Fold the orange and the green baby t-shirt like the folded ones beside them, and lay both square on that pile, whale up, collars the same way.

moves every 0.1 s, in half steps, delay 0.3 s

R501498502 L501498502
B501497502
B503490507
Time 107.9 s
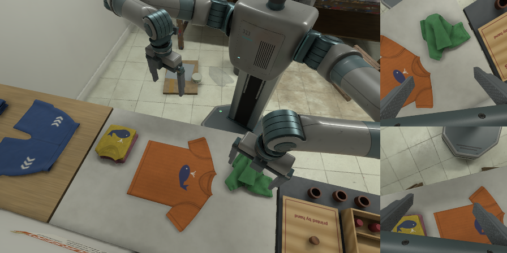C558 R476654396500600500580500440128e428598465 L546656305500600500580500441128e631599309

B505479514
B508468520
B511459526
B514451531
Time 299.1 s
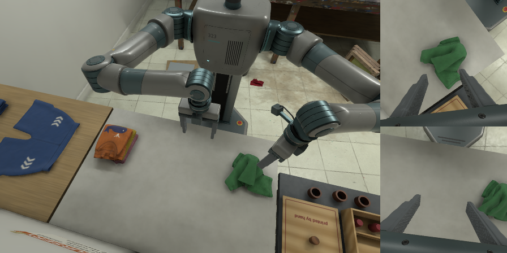C558 R506669349500600500597500475098e427615376 L565666321487599503570507571068e651624346

R537508479 L528500487498514504500
R546512475500500503494 L533502485498518504500
R554516469 L539502483496520505500
R562518466500500503495 L543504480495524504495
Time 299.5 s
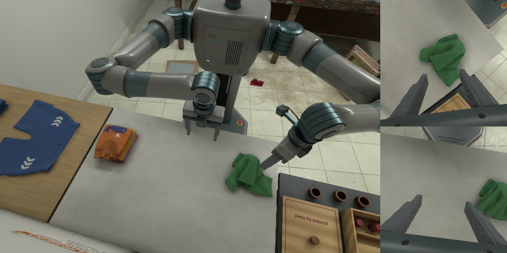C558 R511670346499600501597501475092e433615373 L569666319486599503574508567065e654625347

R563520464500500503500 L544504479496526505500
R565522463501500504494 L543506477496528505497
R562524463 L543508477496528505500
R561526464500500503494 L541510479494528505500
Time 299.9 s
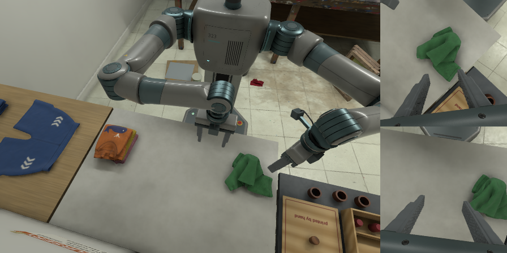C558 R522673339497600501597503475081e444616368 L576667315483598504582512556060e659627351

R559526465498500504500 L540510480494528505500
R556528468498500504494 L537510482495528506495
R554528469 L534510482496528505500
R551528468500502503496 L531512481496528505497
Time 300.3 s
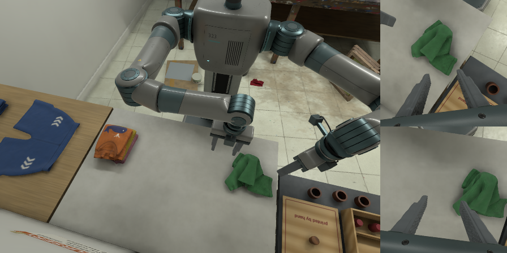C558 R533678333495600502597506475069e458618364 L584669311480598504590517540057e664629354

R547528469500500503500 L529512483495528506500
R545530470500500503500 L528512484495526506500
R544532472498500504500 L526514485495522506500
R543532475498500504496 L523514485496520508497
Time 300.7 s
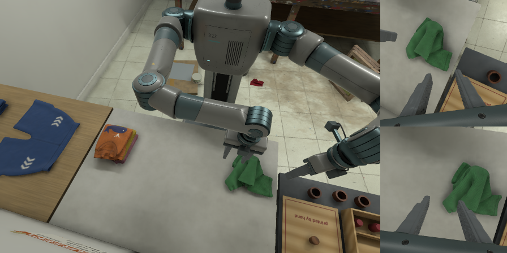C558 R542683327492600503596508475059e471620362 L590672307477597506595521524049e667631357

R539534475499500506500 L522518486496518508500
R537536477501500504500 L522522486494518509500
R536538475501500504500 L520524487494518509500
R535538476500500503497 L519526485494520509500
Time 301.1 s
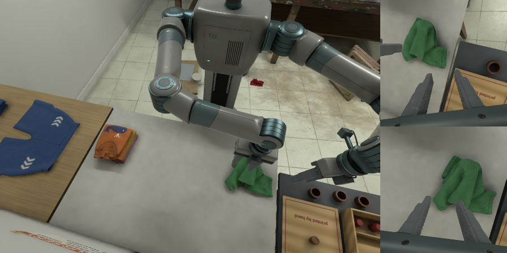C558 R550689321489599503596511475055e482623361 L595675304473596507596526511046e669633359

R531540479498500504500 L516526488496520508500
R528538481498500504500 L514526489496518508497
R525536483501500504500 L513524490496516508500
R522532486 L511522492495514506500
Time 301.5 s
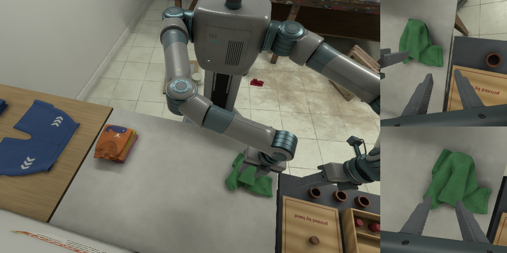C558 R556697317487599504596514475052e494627362 L598680301468595508595532498046e671636361

R516522491500500503500e548530511 L508518494496512505500
R508514494498500501497e527534509 L505514496498510504500
Re515526506 L502508499
hold
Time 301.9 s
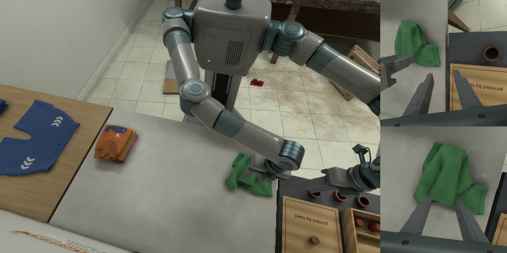C558 R561703314484599505595516475052e504631363 L601684299465593509593536489043e672638362

hold
hold
hold
hold
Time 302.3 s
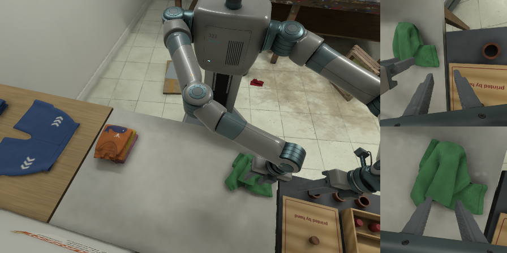C558 R561704313484599504595516475049e505634364 L601686299464593510592537486043e672638362

R500500503499500498500
hold
R500502503498500494500
R498504501497500492497
R498508501497500490500
R500510503497500490500
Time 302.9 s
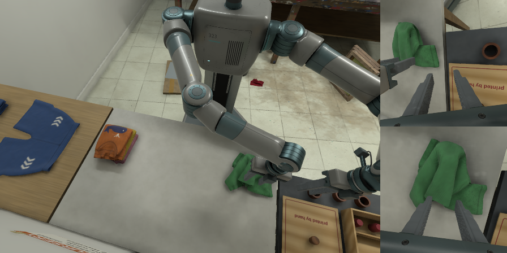C558 R561704313485599504596515475049e504635364 L601686299464593510592537486043e672638362

R500510503497500490500
R500512503497500490500
R500514503
R497516502499500496500
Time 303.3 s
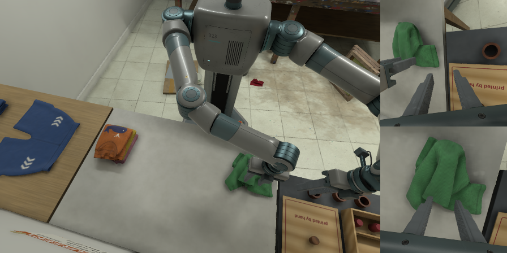C558 R561706313491600502596509475046e498636363 L601686299464593510592537486043e672638362

R498516504
R500518503
R500518503
R498518501
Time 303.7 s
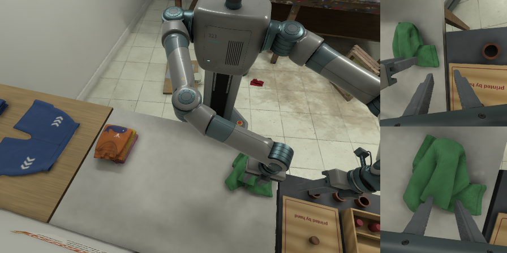C558 R561709313495600501597506475046e496638362 L601686299464593510592537486043e672638362

R497514502
R498510504
hold
R500500503
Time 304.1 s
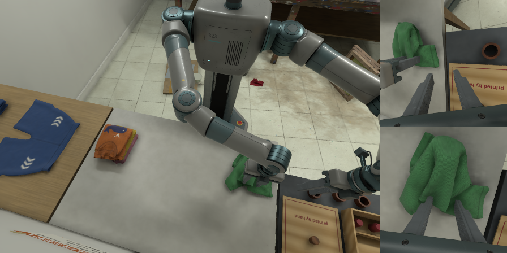C558 R561712313495600501597505475046e496640363 L601686299464593510592537486043e672638362

hold
hold
hold
hold
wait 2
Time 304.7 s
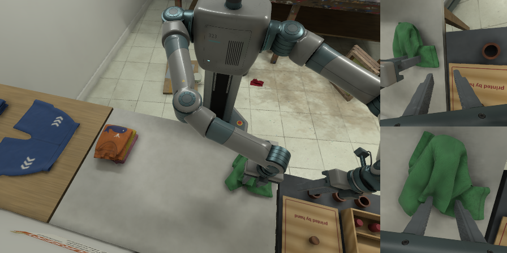C558 R561713313495600501597505475046e496641363 L601686299464593510592537486043e672638362

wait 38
R497498502500500500495
R495498504500500500490
R494498505
R492498506500500500496
R491498504
R492498503500500500495
R492498503
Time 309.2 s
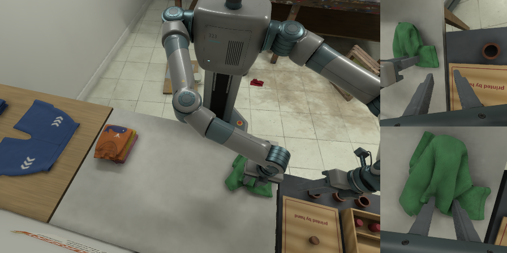C558 R561713313495600501597506475032e495641363 L601686299464593510592537486043e672638362

R492498503500500500496
R492498503
R494498505500500500495
R494498505
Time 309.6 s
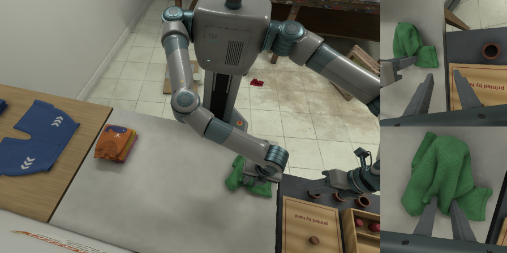C558 R560713313495600501597506475023e494641362 L601686299464593510592537486043e672638362

R494498505499500498495
R492498503
R492498503500500500496
R494498505
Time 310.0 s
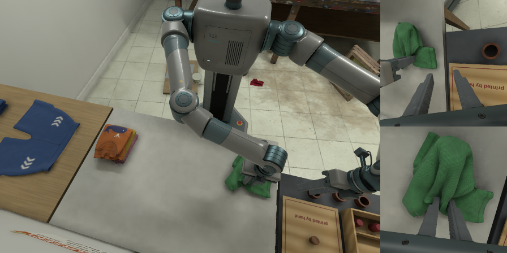C558 R559713314494600501597506475014e493641362 L601686299464593510592537486043e672638362

R494498505500500500495
R494498505500500500495
R491498504
hold
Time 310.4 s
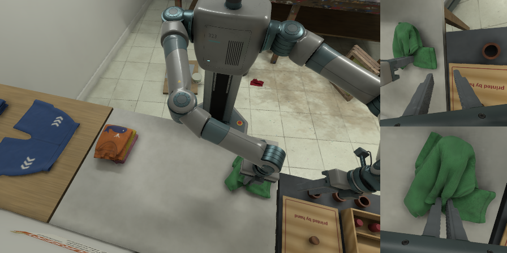C558 R558713314495600501597505475010e492641362 L601686299464593510592537486043e672638362

hold
R498498501500500500490
hold
R500498503
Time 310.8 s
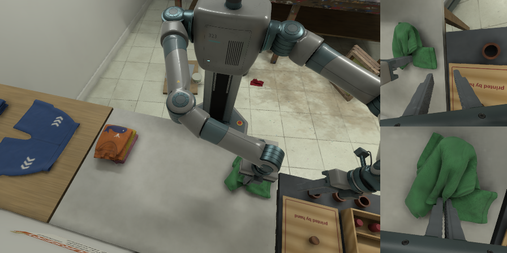C558 R557713314495600501597505475005e490641362 L601686299464593510592537486043e672638362

hold
hold
hold
R497492502499502498500
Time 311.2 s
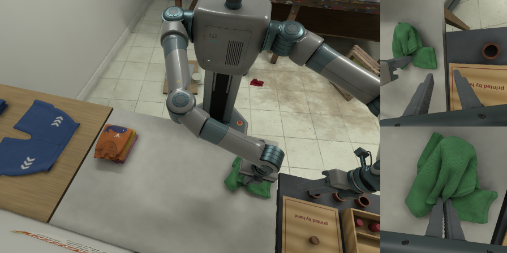C558 R557714314495600501597506475005e491641362 L601686299464593510592537486043e672638362

R498486504499504498500
R498476504499508498500
R499468506499512498500
R499458508499516498500
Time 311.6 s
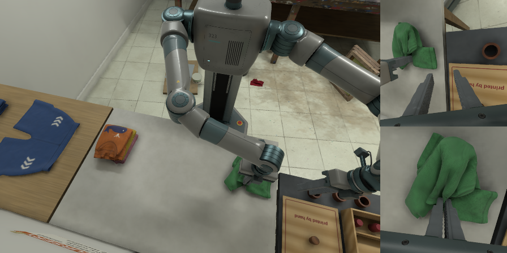C558 R557713314495600501596505474005e490641362 L601686299464593510592537486043e672638362

R497452510498518497500
R497450512499520496500
R495452514499520496500
R495456516499522496500
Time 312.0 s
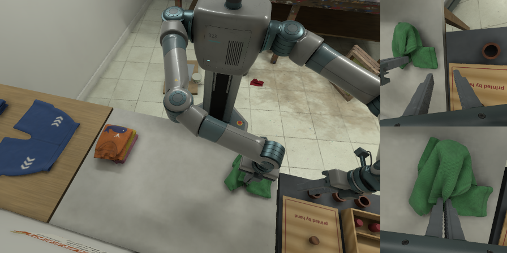C558 R557707315496600500594504466005e488638362 L601686299464593510592537486043e672638362

R495462516499522496500e486492498
R493466520499528496500e480500500 Le499496498
R490470523501534494500
R485472527501540494500
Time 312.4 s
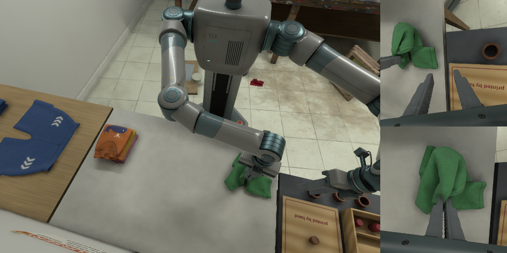C558 R556699317499600500589501454005e484635361 L601686299464593510592537486043e672639362

R482474529501542494500
R477476533501542494500
R473478538501542494500
R469480541500540493500
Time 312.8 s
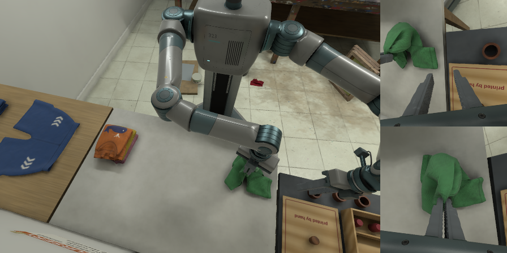C558 R555695320502600500578498438005e480635361 L601686299464593510592537486043e672638362

R467484543501540494500
R470488540501536494500
R474492535502530496500
R481494527502522496500
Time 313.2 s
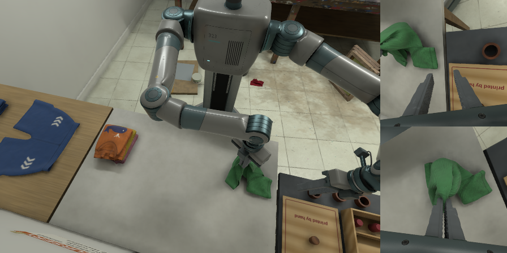C558 R550691326506600498560495420005e471635362 L601686299464593510592537486043e672638362

R486496521502514496500
R490496513502508499500
R495498506
R498498504500502500500
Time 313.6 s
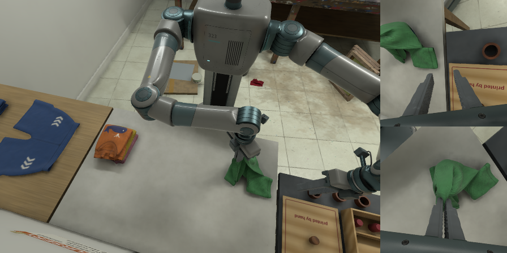C558 R546690332508600498544494411005e462636363 L601686299464593510592537486043e672638362

hold
hold
hold
R498492504
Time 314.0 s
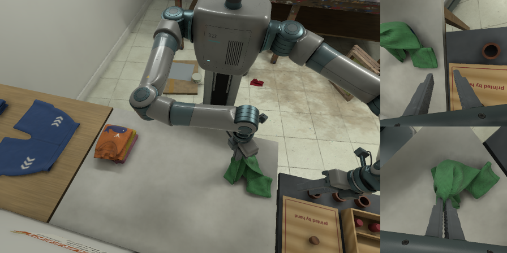C558 R545690333508600498543495410005e461636363 L601686299464593510592537486043e672638362

R499486508500502500500
R501474514499504498500
R503464520499506498500
R502456526500506497500
R503450530500508497500
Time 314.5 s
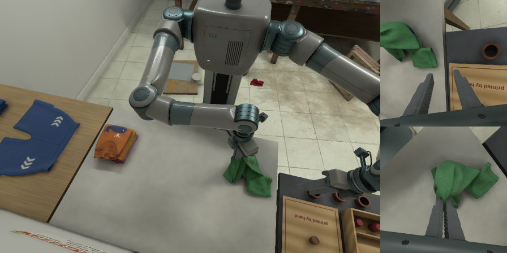C558 R546688334508600498542494409005e461635363 L601686299464593510592537486043e672638362

R503450533502508496500
R502454536500508497500
R501458537499508496500
R500460540499508496500
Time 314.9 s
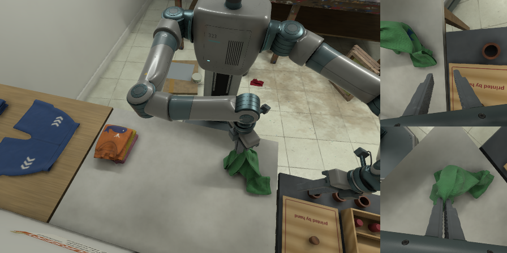C558 R546680338510599497538493408005e460631363 L601686299464593510592537486043e672638362

R498462544501508494500
R495464546501508494500
R492468549501508494500
R489470548501508494500
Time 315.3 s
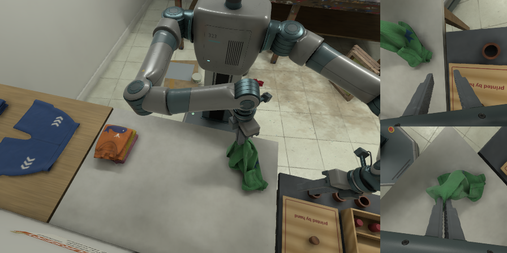C558 R547673345512599496533492406005e458628363 L601686299464593510592537486043e672638362

R489474548502508496500
R491478544502506496500
R491486534
R492490526500504497500
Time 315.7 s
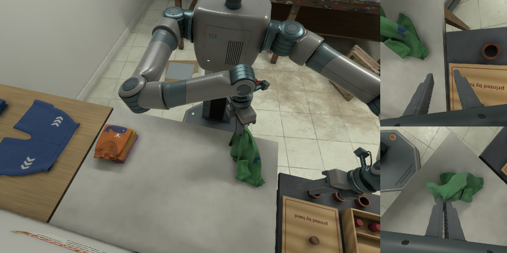C558 R545668353515599496528491404005e454626364 L601686299464593510592537486043e672638362

hold
hold
R498498504500500500500
hold
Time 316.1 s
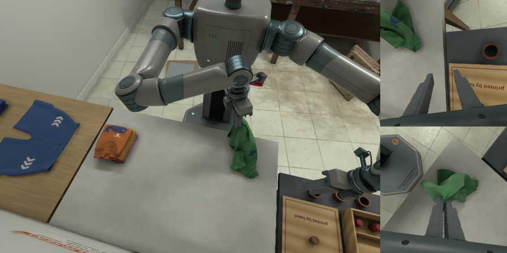C558 R544666357517598495526491404005e452625365 L601686299464593510592537486043e672638362

R500498503
hold
hold
hold
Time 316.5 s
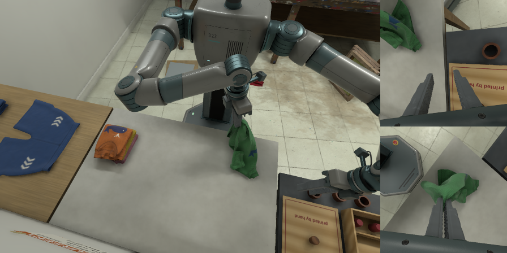C558 R544666358517599496526491404005e452625365 L601686299464593510592537486043e672638362

hold
hold
hold
hold
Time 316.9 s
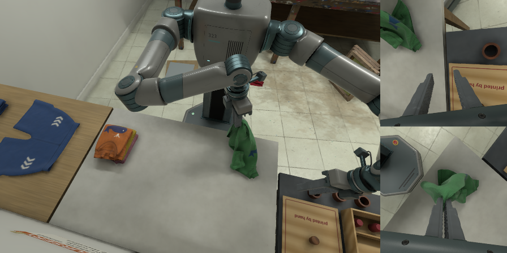C558 R544666358517599496526491404005e452625365 L601686299464593510592537486043e672638362

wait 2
L494498505
L488498507499500498500
L480500510
L474500515498500497500
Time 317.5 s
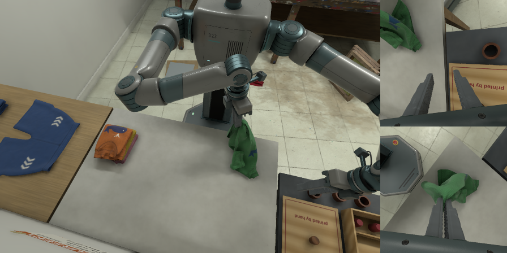C558 R544666358517599496526491404005e452625365 L601686299464593510592537487043e672638362

L466504518498500494500
L460506523498500494497
L454508525497500492500
L451510528497500492500
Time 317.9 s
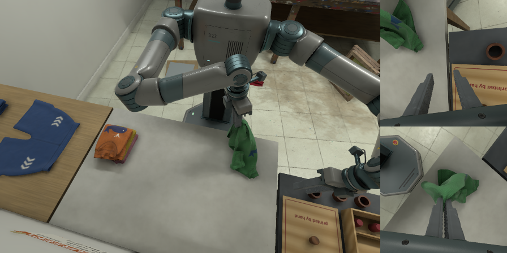C558 R544666358517599496526491404005e452625365 L597686301466594509593535486043e671638361

L449512529498500491500
L450514530498500491500
L450518530498500491500
L450520530498500491500
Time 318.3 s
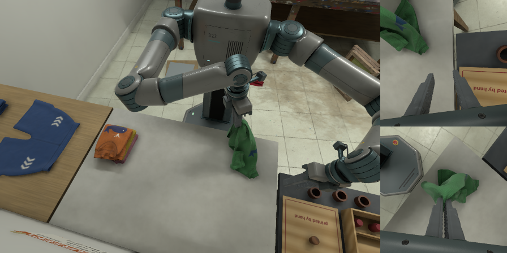C558 R544666358517599496526491404005e452625365 L589688305471595507594530486040e668639359

L453520531498500491500
L456520531497500492500
L457522530497500492500e477508483
L457522530497500492497e471504479
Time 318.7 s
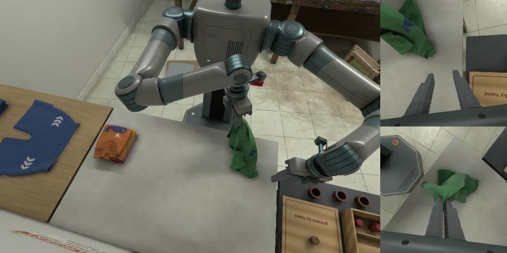C558 R544666358517599496526491404005e452625365 L581692309476597506596525486040e665640356

L457524530498500491500
L457524530498500491500
L460526530498500491500
L463528531498500491500
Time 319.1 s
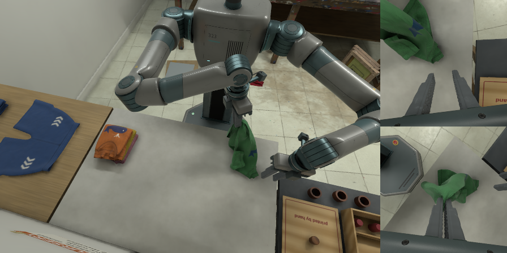C558 R544666358517599496526491404005e452625365 L574696314480598504597520485037e661641353

L465530529498500491500
L465532529497500492500
L469534529497500492500
L473532528497500492500
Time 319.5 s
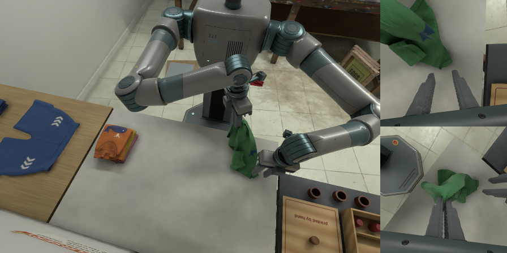C558 R544666358517599496526491404005e452625365 L567701319486599504598514485037e655643349

L477528523498500494500
L482522519499500496500
L487518515499500496500
L488512511
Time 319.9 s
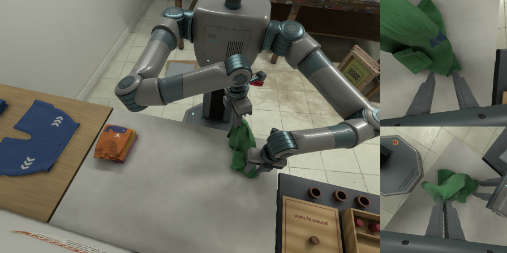C558 R544666358517599496526491404005e452625365 L562707324491600502598509485037e650646347

hold
hold
L500498503
hold
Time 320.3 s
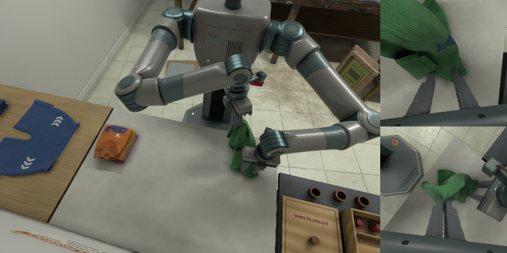C558 R544666358517599496526491404005e452625365 L560711326493600501599507485037e646648345

hold
L498500504
L495502504
L494504505500500497500
L492506506
L492508506
L490508507499500498500
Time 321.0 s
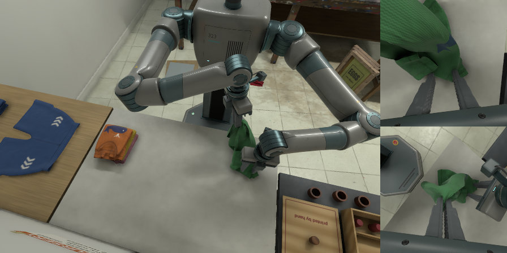C558 R544666358517599496526491404005e452625365 L559711326493600501599507485037e646649345

L489508506498500497500
L489506506
L488506507499500496500
L488506507499500496500
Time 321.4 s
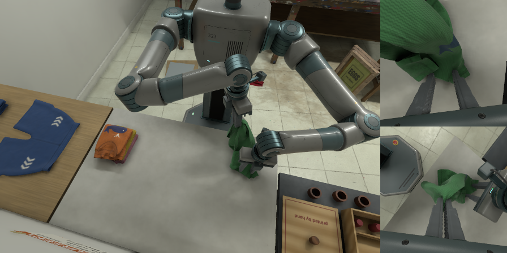C558 R544666358517599496526491404005e452625365 L558713327494600501599506485037e644650344

L489506506499500496500
L491506504
L495508504
L498510504499500498500
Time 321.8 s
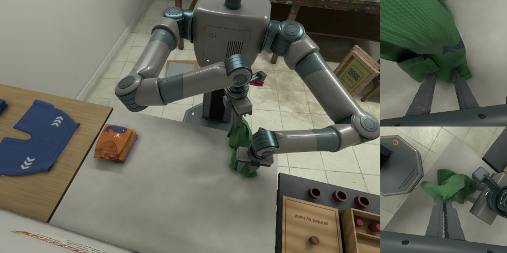C558 R544666358517599496526491404005e452625365 L556714328497600501599503485037e641650343

L500510503
L500512503
L500510503
L500510503
